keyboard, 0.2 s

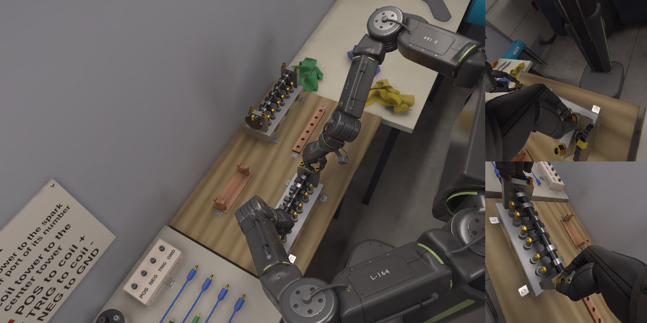R 136 950 587, 21 98 -3, -97 21 12, 2, tips 12 28 104, 13 48 105, 6 38 52, -8 35 47, -18 35 42. L 7 950 369, -18 98 -10, -85 -21 -48, 2, tips 13 -29 104, 13 -49 105, 5 -38 53, -9 -35 47, -18 -35 43. Base. Camera 1108, -8 83 55, 99 10 0

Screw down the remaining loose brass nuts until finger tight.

R> e19 x2 L> e19 x2
